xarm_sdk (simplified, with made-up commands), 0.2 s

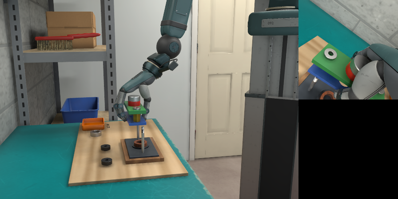R 513 -344 121, 14 9 -99, 62 -78 1, 42, tips 14 18 124, 24 75 125, 7 75 125. Base. Camera 1235 104 350, -86 -47 -21, -48 88 -1
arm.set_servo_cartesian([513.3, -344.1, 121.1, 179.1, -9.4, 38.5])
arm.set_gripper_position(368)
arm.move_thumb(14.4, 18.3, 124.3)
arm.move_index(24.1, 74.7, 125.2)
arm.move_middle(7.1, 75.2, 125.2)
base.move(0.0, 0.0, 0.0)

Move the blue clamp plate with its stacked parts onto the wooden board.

arm.set_servo_cartesian([539.5, -363.7, 123.9, 179.4, -9.9, 37.9])
arm.set_gripper_position(235)
arm.move_thumb(18.1, 55.6, 112.0)
arm.move_index(21.9, 54.7, 120.2)
arm.move_middle(5.9, 56.0, 118.1)
